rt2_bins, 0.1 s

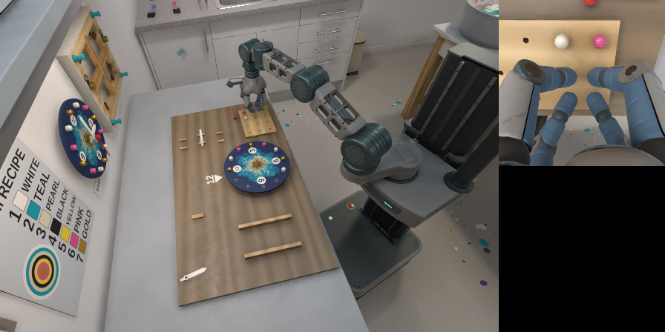R 325 -556 68, 0 1 -100, -89 -46 0, 24, tips 0 -21 157, 22 0 157, 0 22 157, -21 0 157. Base. Camera 786 300 839, -27 -57 -77, -87 50 -6

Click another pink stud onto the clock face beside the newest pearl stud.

0 127 124 122 128 128 128 217 128 128 128 128 128 128 128 128 128 128 128 128 128 128 128
